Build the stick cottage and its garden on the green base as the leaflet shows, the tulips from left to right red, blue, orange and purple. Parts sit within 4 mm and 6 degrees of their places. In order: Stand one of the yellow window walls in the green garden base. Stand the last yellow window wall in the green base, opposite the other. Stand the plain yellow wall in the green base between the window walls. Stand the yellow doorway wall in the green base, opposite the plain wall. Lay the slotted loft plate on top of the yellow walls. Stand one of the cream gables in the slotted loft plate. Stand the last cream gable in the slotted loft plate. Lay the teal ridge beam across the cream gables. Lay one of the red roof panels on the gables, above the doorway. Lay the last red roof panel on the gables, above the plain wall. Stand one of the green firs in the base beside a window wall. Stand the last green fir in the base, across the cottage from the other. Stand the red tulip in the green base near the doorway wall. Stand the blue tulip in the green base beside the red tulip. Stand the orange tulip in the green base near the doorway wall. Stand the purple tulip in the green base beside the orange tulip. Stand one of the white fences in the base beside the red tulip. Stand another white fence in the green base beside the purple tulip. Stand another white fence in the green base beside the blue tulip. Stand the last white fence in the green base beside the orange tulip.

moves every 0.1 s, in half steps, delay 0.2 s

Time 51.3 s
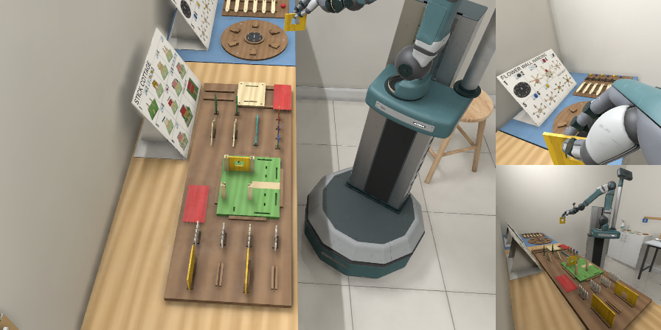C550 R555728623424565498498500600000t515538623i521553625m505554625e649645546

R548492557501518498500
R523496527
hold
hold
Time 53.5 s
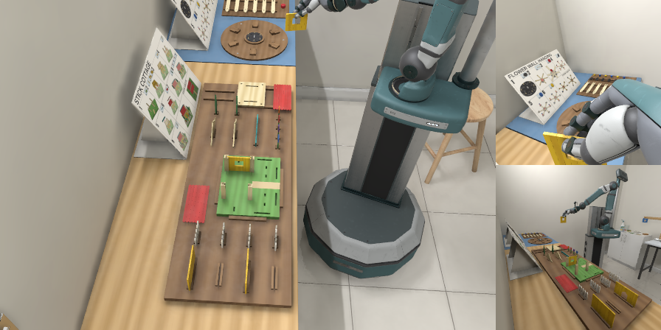C550 R552726614424565492489500599000t515539624i522553625m505554625e654645544

B500500562
B500500551
B500500538
B500500524
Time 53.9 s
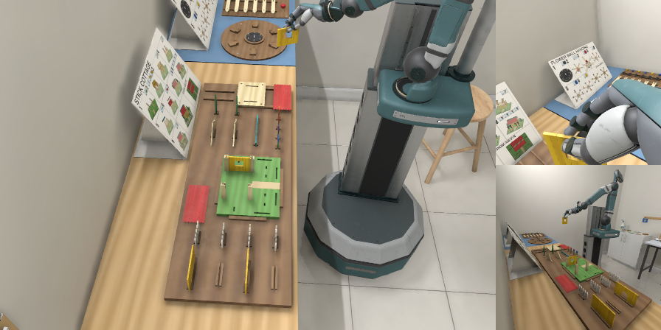C550 R544726593428565477469500595000t515539624i522553625m505554625e658645545

R500500500 B501500510
B504500501
R500500500 B509500498
B515500499
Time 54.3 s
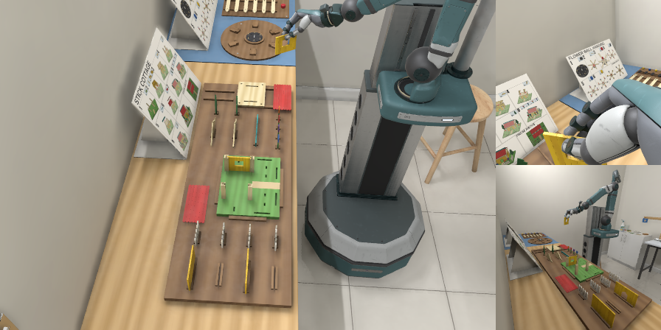C550 R542726584430565471462500592000t515539624i522553625m505554625e659645546

B521500500
B526500500
B532500500
B538500500
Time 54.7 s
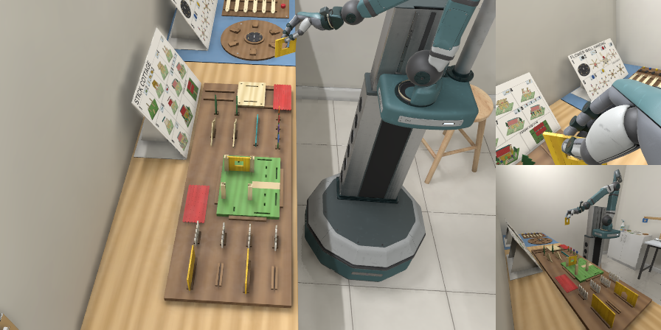C550 R541726579430565471462500592000t515539624i522553625m505554625e659645540

B543500500
B548500500
B553500500
B557500500
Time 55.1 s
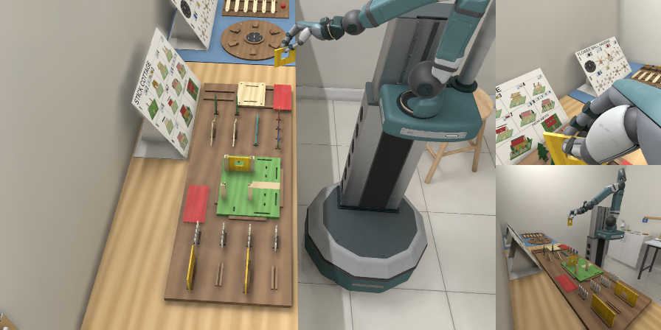C550 R540726564430565471462500593000t515539624i522553625m505554625e657645525

B561500500
B565500500
B568500500
B571500500
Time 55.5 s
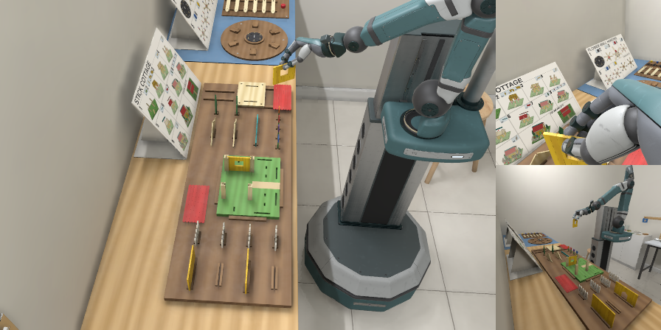C550 R538726541430565471462500593000t515539624i522553625m505554625e655645502

B573500500
B575500499
B576500499
B577500499
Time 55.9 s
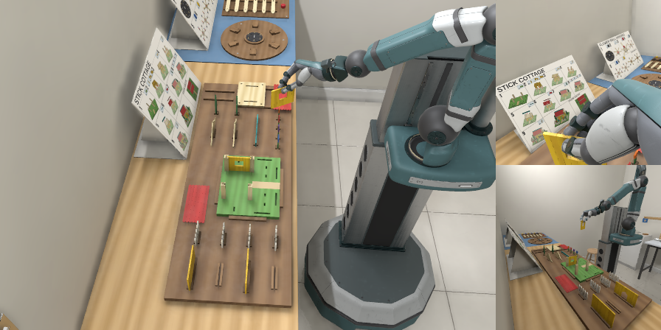C550 R535726511430565471462500593000t515539624i522553625m505554625e653645473

B577500500
B577500500
B577500500
B576500499
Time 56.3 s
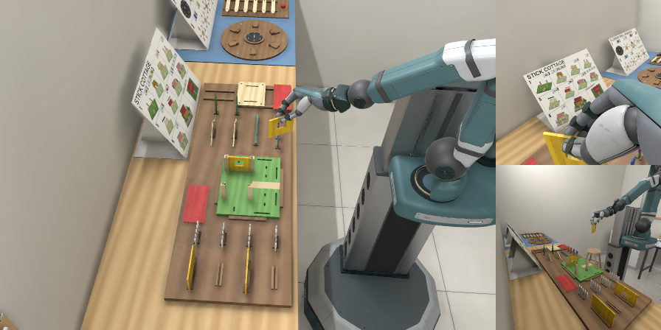C550 R533726480430565472462500593000t515539624i522553625m505554625e650645441

B575500499
B573500500
B570500500
B567500500
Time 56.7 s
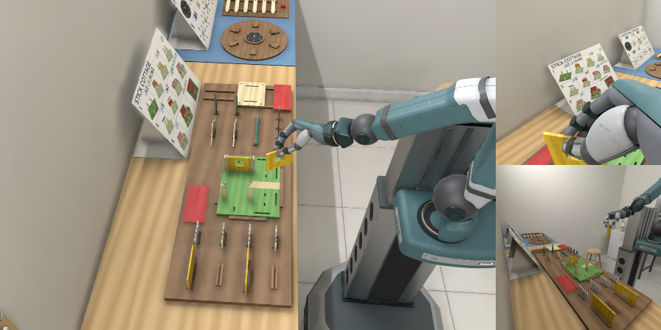C550 R530726448430565472462500593000t515539624i522553625m505554625e647645409

B564500499
B560500500
B556500500
B552500500
